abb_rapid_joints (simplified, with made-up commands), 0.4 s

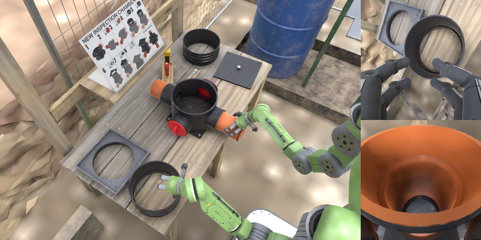R joints 26 -6 22 78 38 -81 -97, 539 -358 102, 50 2 -86, -3 100 0, 106, tips 18 -63 148, 18 59 147, -18 57 147, -18 -58 147. L joints 3 -10 48 88 43 -113 58, 589 197 322, 57 -8 -82, -77 -39 -50, 33, tips 18 24 146, 18 -25 147, -18 -24 146, -18 24 147. Torso joints 693. Base. Camera 303 534 1474, 30 -46 -83, -84 -55 0
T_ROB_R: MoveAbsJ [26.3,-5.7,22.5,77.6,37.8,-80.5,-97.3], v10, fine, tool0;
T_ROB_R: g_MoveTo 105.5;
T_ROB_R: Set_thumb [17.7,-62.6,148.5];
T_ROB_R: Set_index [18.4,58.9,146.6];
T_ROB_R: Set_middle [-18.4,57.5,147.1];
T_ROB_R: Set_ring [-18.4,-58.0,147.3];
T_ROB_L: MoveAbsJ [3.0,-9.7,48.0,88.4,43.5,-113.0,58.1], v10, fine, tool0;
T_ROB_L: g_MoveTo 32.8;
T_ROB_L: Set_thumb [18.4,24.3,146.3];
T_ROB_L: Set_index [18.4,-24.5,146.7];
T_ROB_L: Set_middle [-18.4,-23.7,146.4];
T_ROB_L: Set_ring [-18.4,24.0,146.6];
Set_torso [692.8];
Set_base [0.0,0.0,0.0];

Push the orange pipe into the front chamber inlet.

T_ROB_R: MoveAbsJ [26.5,-6.4,22.8,78.4,38.0,-80.2,-97.6], v10, fine, tool0;
T_ROB_R: g_MoveTo 90.7;
T_ROB_R: Set_thumb [18.4,-18.4,149.2];
T_ROB_R: Set_index [18.4,-9.3,130.7];
T_ROB_R: Set_middle [-18.4,-9.8,131.2];
T_ROB_R: Set_ring [-18.4,8.8,132.2];
T_ROB_L: MoveAbsJ [3.0,-9.6,48.0,88.3,43.5,-113.0,58.1], v10, fine, tool0;
T_ROB_L: Set_thumb [18.4,24.4,146.3];
T_ROB_L: Set_index [18.4,-24.4,146.7];
T_ROB_L: Set_middle [-18.4,-23.9,146.4];
T_ROB_L: Set_ring [-18.4,23.4,146.3];
Set_base [0.3,0.0,0.0];
